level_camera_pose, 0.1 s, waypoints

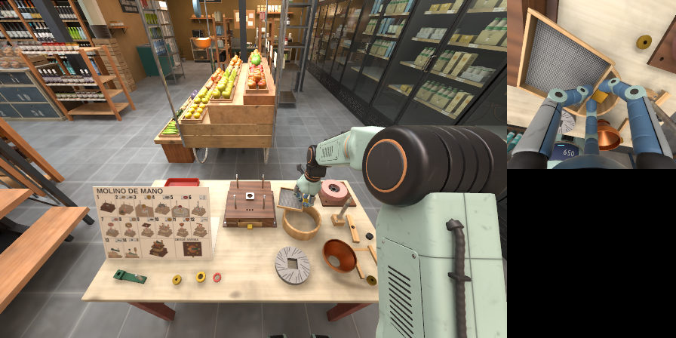R 215 590 466, -3 100 6, 97 5 -23, 13, tips 0 -5 145, 17 10 145, -16 9 145. Base. Head 0 41. Camera 717, 0 66 75, 100 0 0
R554648367497600506597505477013t500500500i500500500m500500500 B500500500 E500500

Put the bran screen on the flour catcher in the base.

R552647359497600504598502520029t500525481i462481469m538481468 E498501
